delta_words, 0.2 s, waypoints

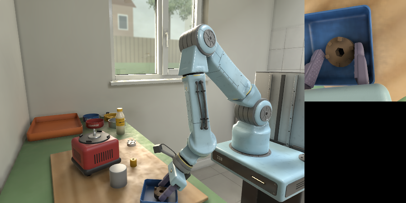R 30 389 561, -64 77 0, 1 0 100, 54. Base. Camera 1277, 0 18 98, 100 1 0

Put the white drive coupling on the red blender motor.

R right 6 up 23 away 4 tipaway 0 open 5 B500500500
